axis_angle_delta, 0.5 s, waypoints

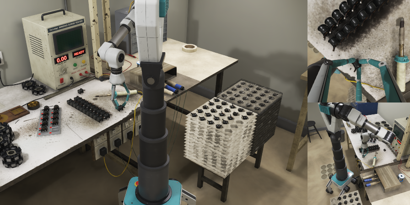R 226 -234 784, 0 0 -100, -25 -97 0, 17, tips 0 -19 199, 6 3 199, -17 10 200. Base. Camera -202 1388 1785, 12 -85 -51, -99 -14 0

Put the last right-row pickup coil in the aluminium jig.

position: 0.1 0.1 1.8; rotation: 0.13 0.13 -0.98 0.2; gripper: 0.3; thumb: 0.0 0.7 -0.2; index: -0.8 -0.4 -0.3; middle: 0.9 -0.6 -0.3
base: 0.0 0.0 0.0
